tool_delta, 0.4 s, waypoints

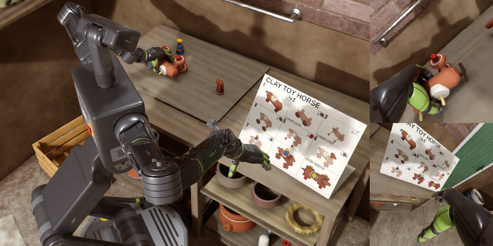R 168 1162 973, 0 100 0, 91 0 41, 96, tips 15 -12 123, 21 106 124, 4 106 125, -13 107 122, -28 104 102. L -138 1314 1739, 28 93 25, -69 37 -62, 71, tips 15 -3 124, 24 -89 126, 7 -89 125, -10 -41 66, -21 -39 60. Base. Camera 1359, -2 70 72, 100 3 0

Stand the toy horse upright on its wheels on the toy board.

R500501500 L500500501500500500476t501481499i499509500m500509499r500500497l501500497 B500500500
